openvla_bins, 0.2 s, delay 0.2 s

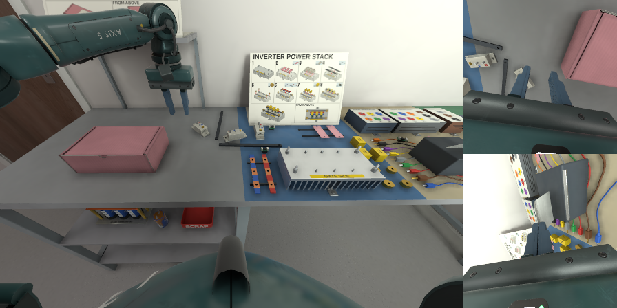R 692 -28 361, 0 -20 98, 0 98 20, 0. L -162 -137 480, -2 71 70, -100 -1 -2, 34. Base. Head 0 42. Camera 1183, 0 -74 -67

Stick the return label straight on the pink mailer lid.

94 109 132 125 129 128 0 128 128 128 128 128 128 79 128 128 128 128 128
